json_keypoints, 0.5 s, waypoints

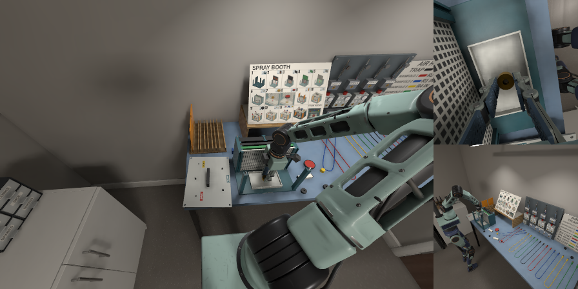R 367 -141 56, 0 0 -100, -100 1 0, 28. Base. Head -5 49. Camera -2 129 728, 66 -5 -75, -8 -100 0
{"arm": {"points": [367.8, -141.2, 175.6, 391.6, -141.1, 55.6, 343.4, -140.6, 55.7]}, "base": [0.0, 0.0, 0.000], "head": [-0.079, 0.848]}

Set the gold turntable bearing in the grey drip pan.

{"arm": {"points": [367.7, -141.2, 167.9, 377.5, -140.9, 47.8, 357.5, -140.7, 47.9]}, "base": [-0.1, -0.1, 0.000], "head": [-0.076, 0.846]}
